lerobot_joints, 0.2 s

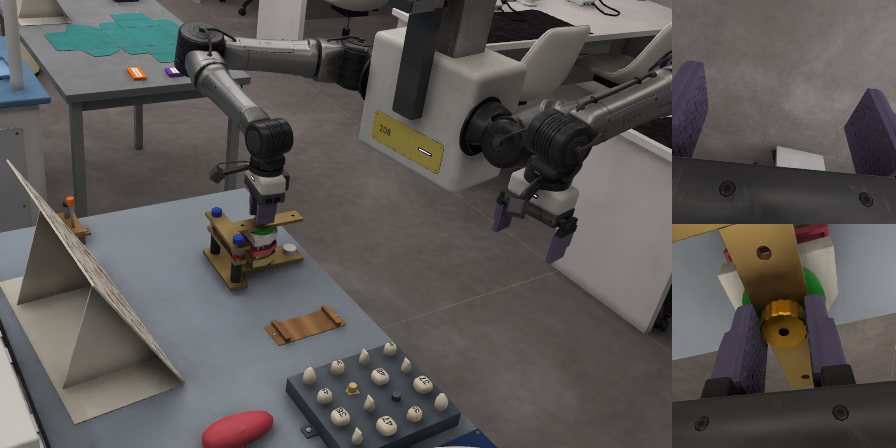R joints 96 29 -103 117 -90 78 -76, 428 -72 131, 1 0 -100, -28 -96 0, 29. L joints 13 131 -13 118 128 -75 13, 333 474 346, 0 0 -100, 0 -100 0, 94. Torso joints 344. Base. Camera 1303 960 948, -62 -58 -52, -73 67 13
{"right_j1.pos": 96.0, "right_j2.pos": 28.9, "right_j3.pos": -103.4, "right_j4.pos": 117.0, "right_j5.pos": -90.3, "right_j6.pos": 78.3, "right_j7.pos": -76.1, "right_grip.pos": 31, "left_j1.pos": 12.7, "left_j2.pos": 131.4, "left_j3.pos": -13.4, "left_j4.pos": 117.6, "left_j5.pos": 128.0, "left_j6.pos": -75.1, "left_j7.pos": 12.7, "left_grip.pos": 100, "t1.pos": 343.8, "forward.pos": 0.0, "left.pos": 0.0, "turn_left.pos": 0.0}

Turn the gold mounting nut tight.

{"right_j1.pos": 95.3, "right_j2.pos": 28.8, "right_j3.pos": -103.5, "right_j4.pos": 116.9, "right_j5.pos": -91.0, "right_j6.pos": 78.4, "right_j7.pos": -47.1, "right_grip.pos": 0, "left_j1.pos": 12.8, "left_j2.pos": 131.4, "left_j3.pos": -13.6, "left_j4.pos": 117.8, "left_j5.pos": 127.9, "left_j6.pos": -75.0, "left_j7.pos": 12.7, "left_grip.pos": 100, "t1.pos": 344.9, "forward.pos": 0.0, "left.pos": -0.1, "turn_left.pos": 0.0}
